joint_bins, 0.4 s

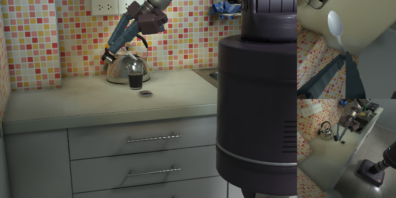R joints 9 19 -16 19 81 19 -152, 631 327 1047, 8 71 -70, -88 -28 -39, 5. Torso joints 339. Camera -996 529 1340, 94 -19 -29, -21 -98 -3

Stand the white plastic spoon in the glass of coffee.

132 134 144 123 129 134 154 0 128
